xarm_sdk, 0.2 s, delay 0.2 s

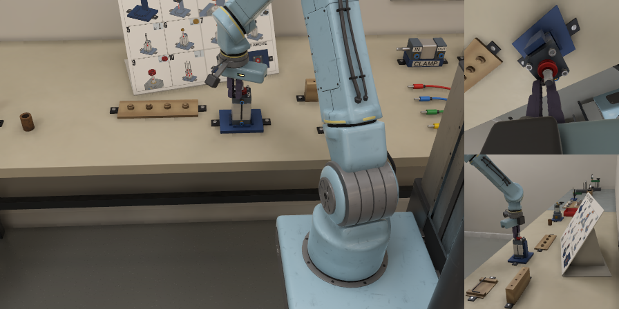R 258 -434 109, 0 0 -100, -93 38 0, 7. Camera 324 706 901, -4 -75 -66, -100 5 1
arm.set_servo_cartesian([257.9, -433.9, 109.0, -179.9, 0.0, -112.0])
arm.set_gripper_position(87)

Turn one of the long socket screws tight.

arm.set_servo_cartesian([258.5, -439.2, 108.9, -179.9, -0.1, -164.0])
arm.set_gripper_position(1)
